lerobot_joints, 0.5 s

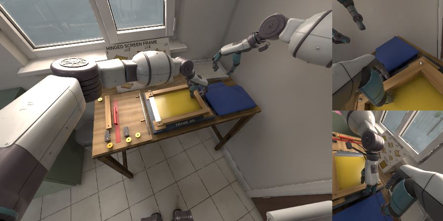R joints 113 70 -97 95 107 -51 -30, 728 -400 224, -1 0 -100, 68 74 -1, 50, tips 22 23 153, 30 93 155, 6 93 154. L joints 100 5 -100 71 95 -40 -20, 713 -286 52, -1 -1 -100, -15 99 -1, 43, tips 21 -26 153, 30 -89 154, 6 -89 154. Torso joints 486. Base. Head -8 54. Camera 185 -10 641, 59 -8 -80, -13 -99 0
{"right_j1.pos": 113.4, "right_j2.pos": 70.3, "right_j3.pos": -97.0, "right_j4.pos": 94.9, "right_j5.pos": 107.3, "right_j6.pos": -51.1, "right_j7.pos": -29.7, "right_grip.pos": 42, "right_thumb_x.pos": 21.7, "right_thumb_y.pos": 22.6, "right_thumb_z.pos": 153.4, "right_index_x.pos": 29.6, "right_index_y.pos": 92.9, "right_index_z.pos": 154.8, "right_middle_x.pos": 6.0, "right_middle_y.pos": 93.0, "right_middle_z.pos": 154.4, "left_j1.pos": 100.2, "left_j2.pos": 4.8, "left_j3.pos": -100.1, "left_j4.pos": 70.8, "left_j5.pos": 95.3, "left_j6.pos": -39.9, "left_j7.pos": -20.3, "left_grip.pos": 36, "left_thumb_x.pos": 21.2, "left_thumb_y.pos": -26.2, "left_thumb_z.pos": 153.1, "left_index_x.pos": 29.9, "left_index_y.pos": -89.3, "left_index_z.pos": 154.3, "left_middle_x.pos": 6.0, "left_middle_y.pos": -89.5, "left_middle_z.pos": 154.2, "t1.pos": 486.0, "forward.pos": 0.0, "left.pos": 0.0, "turn_left.pos": 0.0, "pan.pos": -7.7, "tilt.pos": 53.6}

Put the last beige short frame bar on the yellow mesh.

{"right_j1.pos": 113.4, "right_j2.pos": 70.3, "right_j3.pos": -97.0, "right_j4.pos": 95.0, "right_j5.pos": 107.3, "right_j6.pos": -51.1, "right_j7.pos": -29.6, "right_grip.pos": 42, "right_thumb_x.pos": 21.6, "right_thumb_y.pos": 22.6, "right_thumb_z.pos": 153.4, "right_index_x.pos": 29.6, "right_index_y.pos": 93.0, "right_index_z.pos": 154.8, "right_middle_x.pos": 6.0, "right_middle_y.pos": 93.6, "right_middle_z.pos": 154.5, "left_j1.pos": 102.3, "left_j2.pos": 6.3, "left_j3.pos": -98.9, "left_j4.pos": 73.7, "left_j5.pos": 95.2, "left_j6.pos": -41.6, "left_j7.pos": -18.4, "left_grip.pos": 36, "left_thumb_x.pos": 21.4, "left_thumb_y.pos": -25.7, "left_thumb_z.pos": 153.2, "left_index_x.pos": 29.9, "left_index_y.pos": -89.8, "left_index_z.pos": 154.3, "left_middle_x.pos": 6.1, "left_middle_y.pos": -90.0, "left_middle_z.pos": 154.1, "t1.pos": 486.1, "forward.pos": 0.0, "left.pos": 0.1, "turn_left.pos": 0.0, "pan.pos": -7.6, "tilt.pos": 53.6}
